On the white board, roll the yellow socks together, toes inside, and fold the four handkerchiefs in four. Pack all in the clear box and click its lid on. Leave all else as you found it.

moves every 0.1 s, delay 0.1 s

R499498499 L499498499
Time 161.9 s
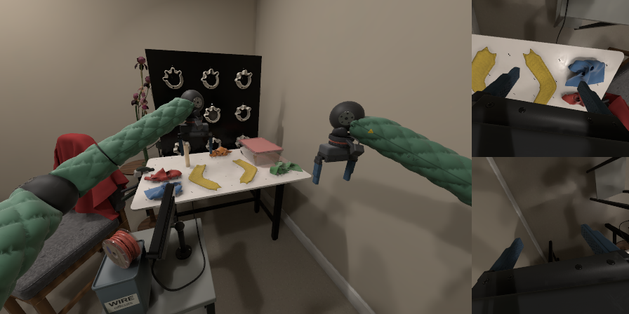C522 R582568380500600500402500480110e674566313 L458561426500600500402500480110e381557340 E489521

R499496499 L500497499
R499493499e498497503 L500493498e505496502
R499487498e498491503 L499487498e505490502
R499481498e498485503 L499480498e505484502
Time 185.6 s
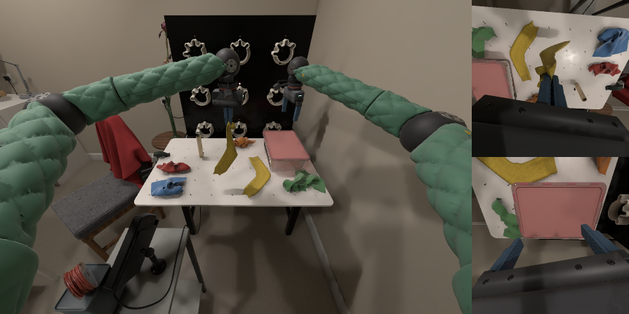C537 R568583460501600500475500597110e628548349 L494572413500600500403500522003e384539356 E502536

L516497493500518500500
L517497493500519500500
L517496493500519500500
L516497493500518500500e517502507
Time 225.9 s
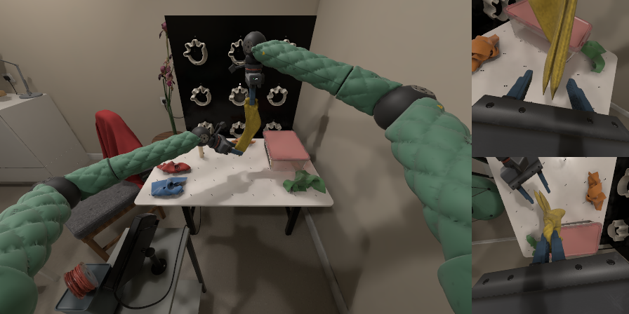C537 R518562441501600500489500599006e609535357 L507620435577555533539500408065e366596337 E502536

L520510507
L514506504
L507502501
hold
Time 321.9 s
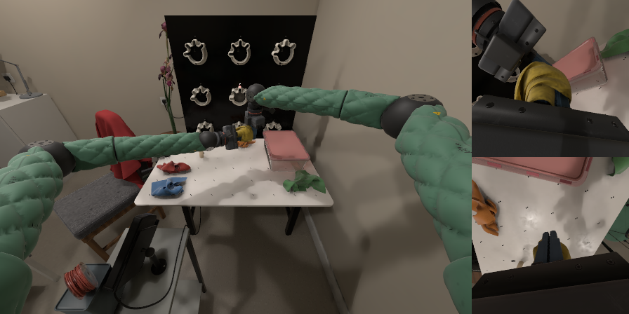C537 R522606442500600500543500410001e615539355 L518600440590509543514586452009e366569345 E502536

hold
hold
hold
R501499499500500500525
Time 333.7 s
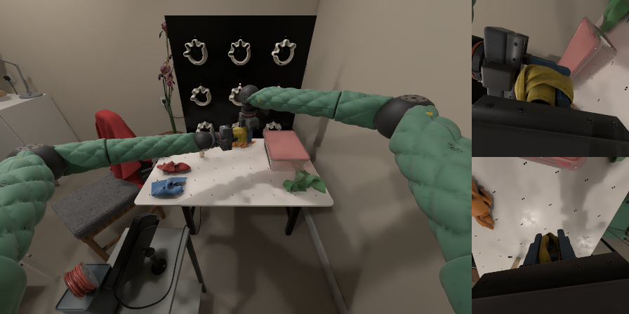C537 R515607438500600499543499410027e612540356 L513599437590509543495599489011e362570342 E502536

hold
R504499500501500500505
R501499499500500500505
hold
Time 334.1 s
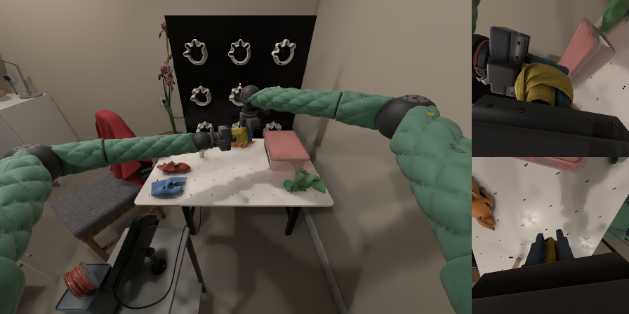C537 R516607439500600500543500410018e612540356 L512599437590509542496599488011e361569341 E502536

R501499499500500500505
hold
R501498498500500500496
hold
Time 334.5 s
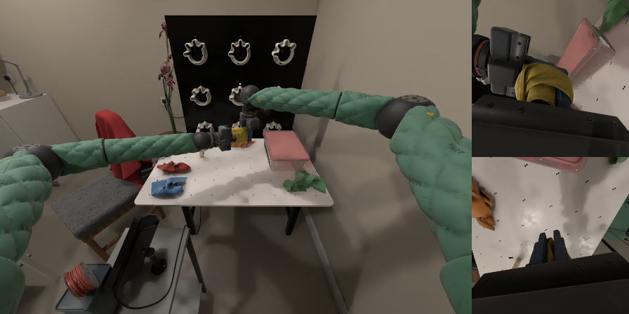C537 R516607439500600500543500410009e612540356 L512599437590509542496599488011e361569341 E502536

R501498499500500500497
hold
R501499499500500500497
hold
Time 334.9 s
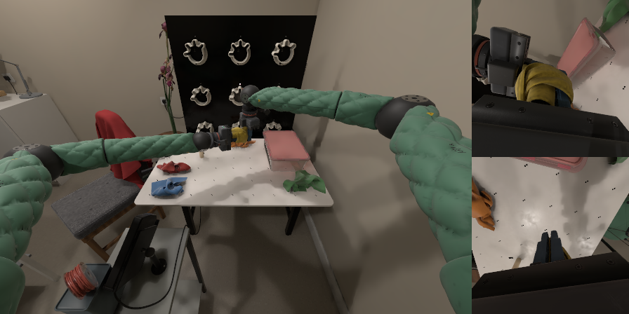C537 R516607439500600500543500410003e612540356 L512599437590509542496599488011e361569341 E502536

hold
L500499498
L499499497
R500498499500500500505 L497498496
L496498496
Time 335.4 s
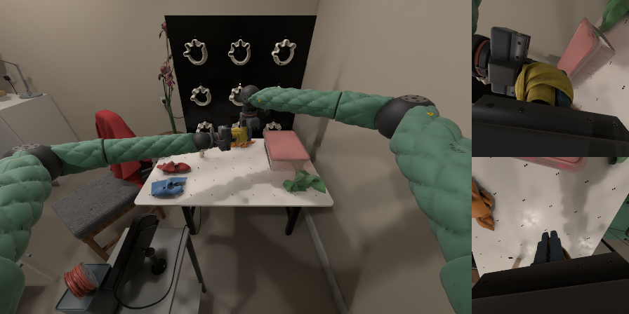C537 R516607439500600500543499410004e612540356 L511599436590509542496599488011e360569341 E502536

L495498496
L496498496
L497498497
L499498497
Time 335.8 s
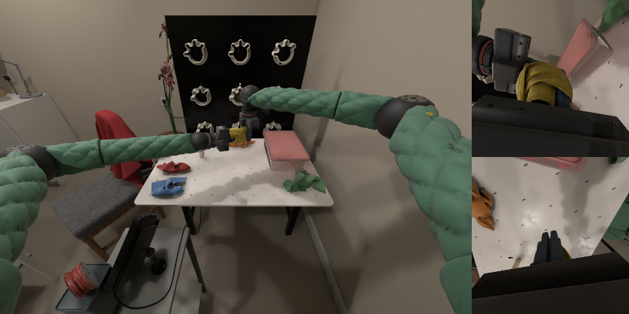C537 R516607439500600500543499410004e612540356 L509599435590509542496599488011e358568340 E502536

L500499498
hold
hold
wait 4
L502498499495499497503
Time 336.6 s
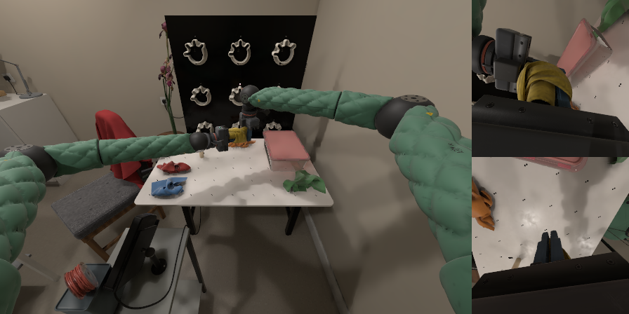C537 R516607439500600500543499410004e612540356 L509599435590509542496599488011e358568339 E502536

L504499500489499495504
L507499501485499493500
L509498502485499493500
L508500501485498493500
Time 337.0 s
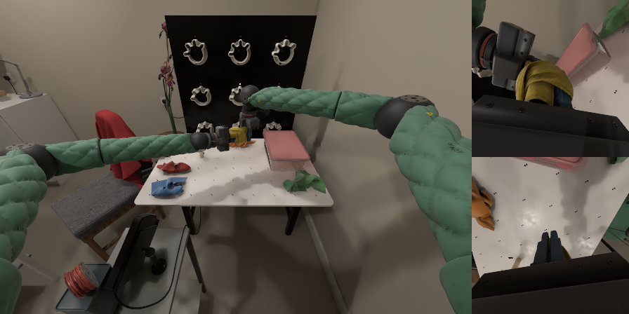C537 R516607439500600500543499410004e612540356 L510599436590508542504596473015e360567341 E502536

L506499501486498494500
L503499500486499494500
R501498498 L502498499486499494500
L501499498487499494503
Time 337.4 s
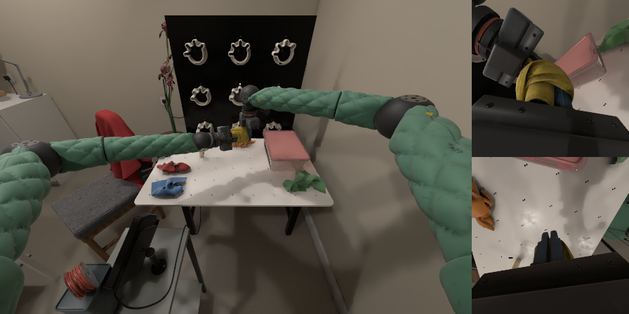C537 R516607439500600500543499410004e612540356 L512599437590509542513588454015e361565342 E502536

L502499498487499494500
L502499499487498494500
L502498499487498494500
L501499498487499494497
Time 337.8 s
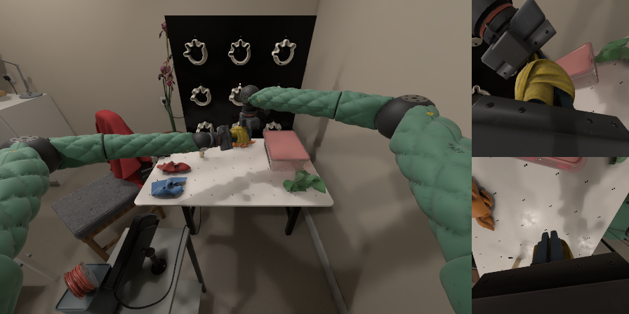C537 R516607439500600500543499410004e612540356 L512599437590509543521577439018e361564343 E502536

L501498498487499494500
L502498498487499494500
L502499498487499494500
L501498498491499496500
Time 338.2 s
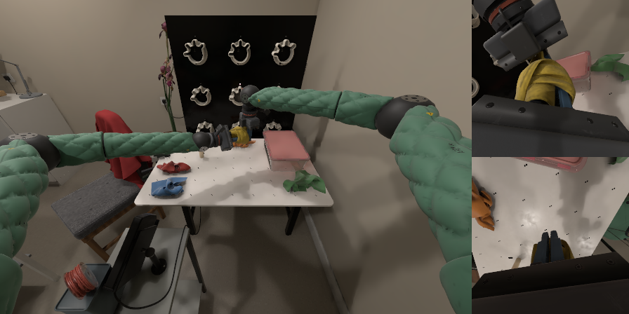C537 R516607439500600500543499410004e612540356 L512599437590509542528562427015e362560343 E502536

L499498497495499498500
L497499496497499499500
L496499496497500498503
L496498495497500498500
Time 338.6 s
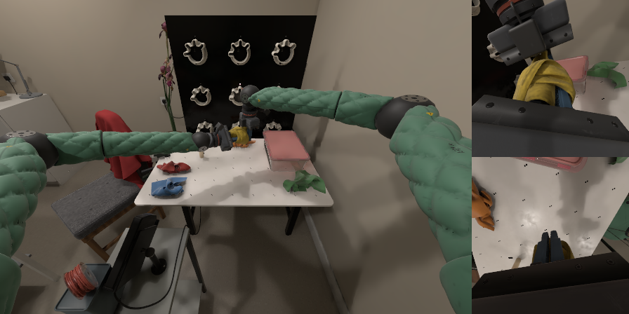C537 R516607439500600500543499410004e612540356 L511599436590509543531555422015e360559342 E502536

L496498496
L496498496498499499500
L497498497497500499497
hold
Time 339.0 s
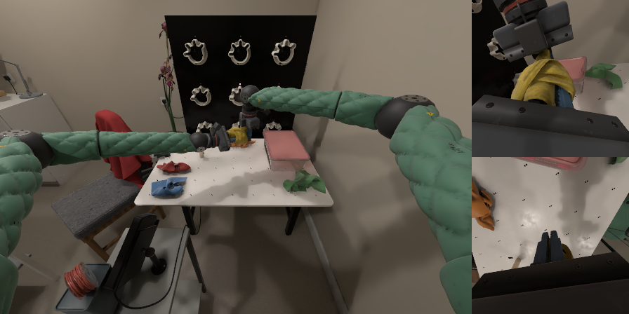C537 R516607439500600500543499410004e612540356 L508598435590508543533551421018e359558341 E502536

hold
L502500498
hold
hold
hold
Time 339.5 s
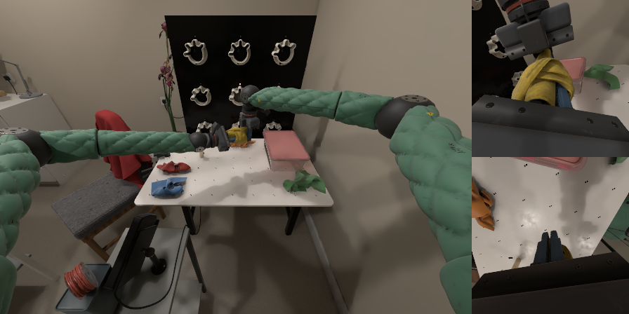C537 R516607439500600500543499410004e612540356 L508599435590509542533550420015e359557342 E502536

L502498498500499500495
hold
L502499498500500500495
hold
L502499499500500500497
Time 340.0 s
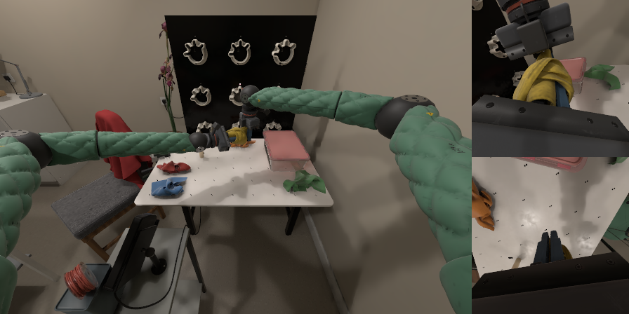C537 R516607439500600500543499410004e612540356 L508598435590509542533550420009e359558342 E502536

L502499499
L504499500502500501500
L507499501505500502500
L509499502507501503500
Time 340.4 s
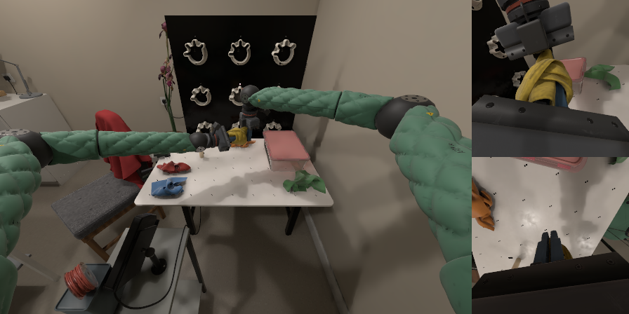C537 R516607439500600500543499410004e612540356 L509599435590509542532551421005e360559342 E502536

L511500503507501504500
L512499503507500504500
L511500501507500503500
L507500500506501502500
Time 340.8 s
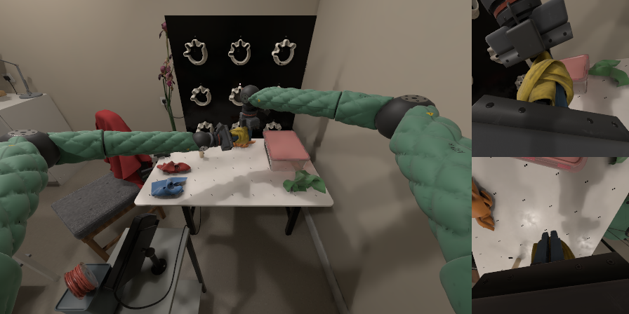C537 R516607439500600500543499410004e612540356 L513599437590509543529561426005e362562344 E502536

hold
L504498499501500501500
hold
hold
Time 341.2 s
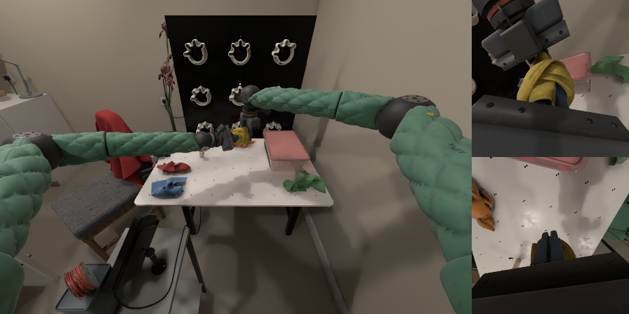C537 R516607439500600500543500410004e612540356 L513599437590509542527564428005e363561344 E502536

L504499499
R498499498500500500521
hold
hold
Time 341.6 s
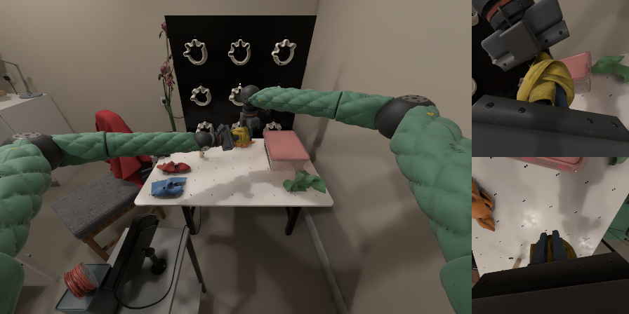C537 R516607439500600500543500410024e612540356 L513599437590509542527564428005e363561344 E502536

hold
R499498497500500501525
hold
hold
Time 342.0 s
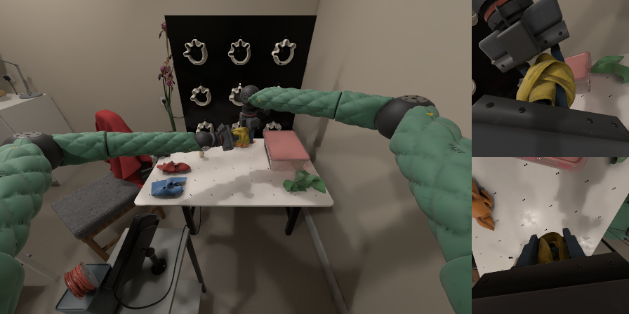C537 R516607439500600500543500410049e612541356 L514599438590509542527564428005e363561344 E502536

R501498499
R504496501501500500520
R511493503
R518489506500500500521
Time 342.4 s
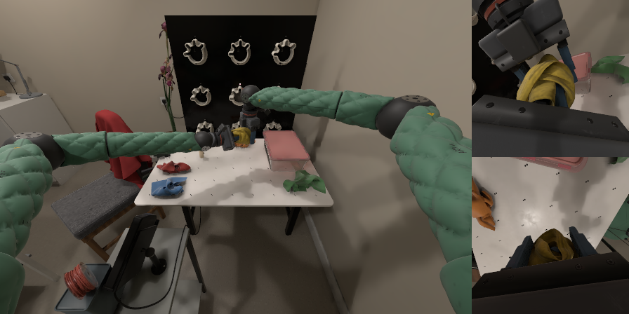C537 R517606439500600500543500410069e613540355 L514599438590509542527564428005e363562344 E502536

R522486508
R521483508500497500505
R518482507500492500500
R514480505500488500505
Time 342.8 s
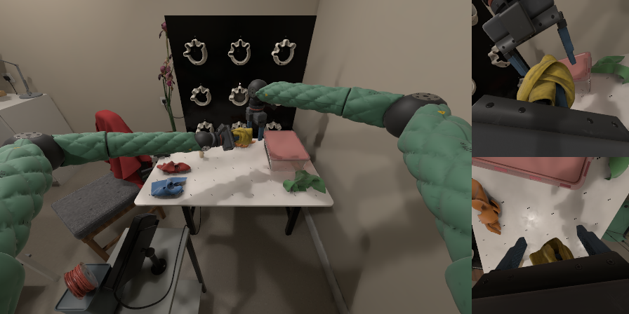C537 R525600443500600500547500412095e616538354 L514599438590509542527564428005e363562344 E502536

R513479505500486500500
R513479505501486500505
R512481504500486500500e494495502
R509484502500486500505
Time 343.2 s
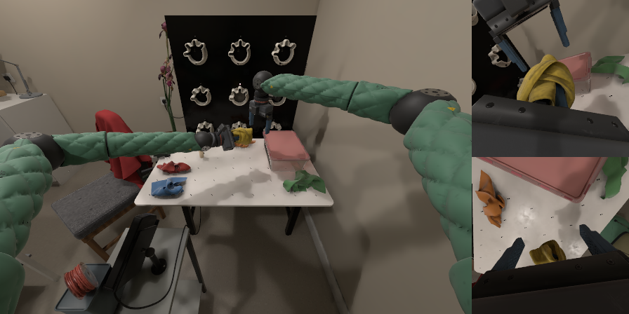C537 R531592446500600500566500425110e618534353 L514599438590509542527564428005e363561344 E502536

R506487501500486500500
R504491500500489500500
hold
hold
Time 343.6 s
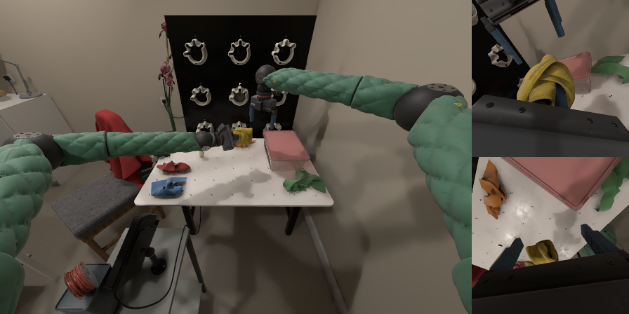C537 R532589446500600500574500433110e618533352 L514599438590509542527564428005e363561344 E502536

hold
R500499500500494502500 L502501500496499500500
R499500501500489504500 L504505502492499500500
R498501502500487505500 L506509504491498501500
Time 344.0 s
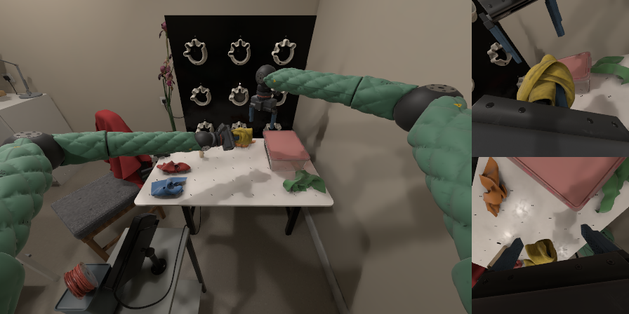C537 R531589447497600499579502439110e619534352 L514600438590511543528560425005e364560345 E502536

R498502503500487505500 L507512507491498501500
R496503505499487505500 L508518508490498501500
R496505506499486505500 L509519510490498501500
R496505506499486505500 L509521511490498501500
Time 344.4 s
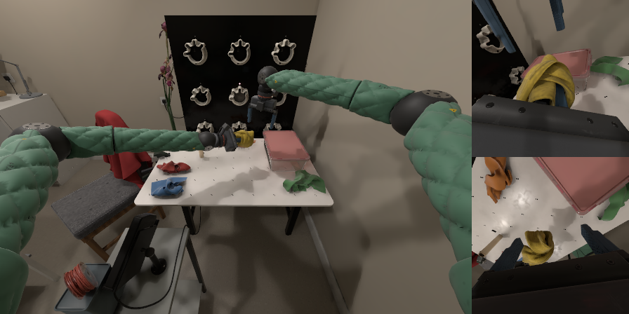C537 R530591449491600497589507455110e617538353 L517607442588518543530550418005e370555349 E502536

R496505507500487505500 L509522511490498501500
R496505507500487505500 L508522510490498501500
R496507506500487505500 L507523509490498501500
R496507506499487505500 L507521507490498501500
